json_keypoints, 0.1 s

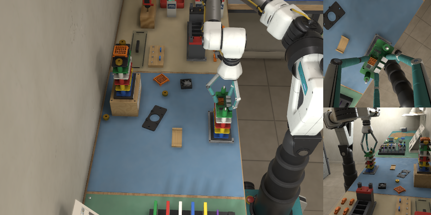R 265 -134 165, 0 0 -100, -100 1 0, 57, tips 0 -32 198, 33 17 199, -32 17 199. Base. Camera 435 868 1283, 5 -65 -76, -100 -4 -2
{"arm": {"points": [264.9, -134.2, 285.1, 303.0, -134.3, 165.0, 226.0, -133.5, 165.3], "thumb": [0.0, -31.5, 198.2], "index": [32.6, 16.9, 198.7], "middle": [-32.4, 16.7, 198.9]}, "base": [0.0, 0.0, 0.000]}

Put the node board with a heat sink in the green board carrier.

{"arm": {"points": [264.4, -134.1, 281.9, 295.2, -134.1, 161.9, 233.3, -133.5, 162.0], "thumb": [0.0, -29.3, 197.3], "index": [20.7, 14.6, 196.7], "middle": [-19.5, 14.5, 196.9]}, "base": [0.0, 0.1, 0.000]}
